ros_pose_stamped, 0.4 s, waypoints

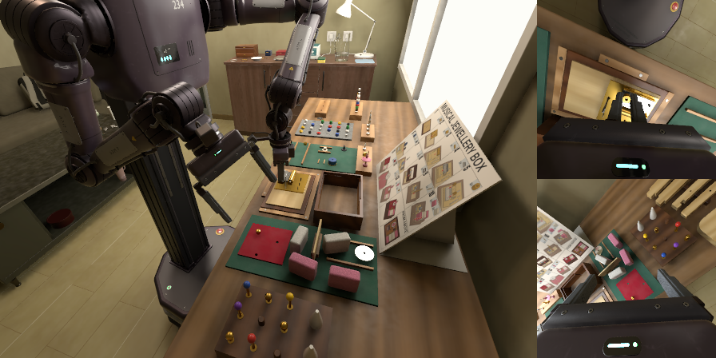R 439 -182 230, 56 7 -82, -36 -88 -32, 110. L 346 132 49, 0 0 -100, -49 87 0, 13. Base. Camera 674 -490 550, -42 69 -59, 87 49 -5
right_pose: {position: {x: 0.4391, y: -0.1822, z: 0.2303}, orientation: {x: -0.928, y: 0.224, z: -0.278, w: 0.103}}
right_gripper: {position: 0.1100}
left_pose: {position: {x: 0.3457, y: 0.1318, z: 0.0485}, orientation: {x: 0.251, y: -0.968, z: 0.001, w: 0.000}}
left_gripper: {position: 0.0133}
base: {forward: 0.0000, left: 0.0000, turn_left: 0.000}

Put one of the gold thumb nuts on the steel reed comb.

right_pose: {position: {x: 0.4392, y: -0.1820, z: 0.2303}, orientation: {x: -0.929, y: 0.224, z: -0.278, w: 0.103}}
left_pose: {position: {x: 0.3457, y: 0.1315, z: 0.0480}, orientation: {x: 0.234, y: -0.972, z: 0.001, w: 0.001}}
left_gripper: {position: 0.0283}
base: {forward: -0.0001, left: 0.0000, turn_left: 0.000}
